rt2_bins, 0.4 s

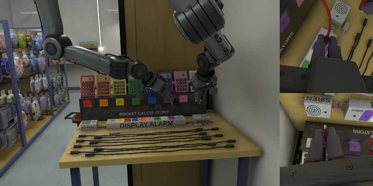R 519 -146 936, 35 43 -83, -90 41 -17, 11. L 449 -38 931, 71 -21 -68, -30 -95 -3, 10. Base. Camera -306 -734 1185, 62 75 -22, 76 -65 -4

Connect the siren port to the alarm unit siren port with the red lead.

0 143 142 106 171 138 98 255 148 122 101 116 105 137 255 128 128 128
